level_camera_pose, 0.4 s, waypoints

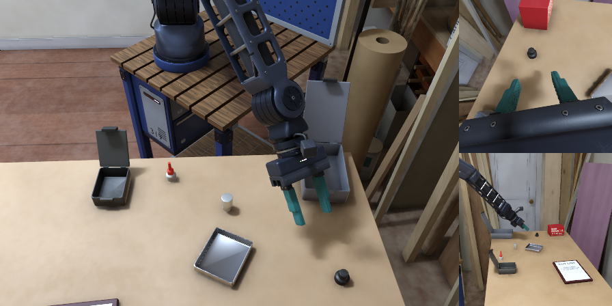R 164 631 445, 31 70 -64, -87 -6 -50, 56. Camera 718, 0 72 69, 100 0 0
R541658361531570436413494450056

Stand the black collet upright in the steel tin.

R553669342523561424404500471056
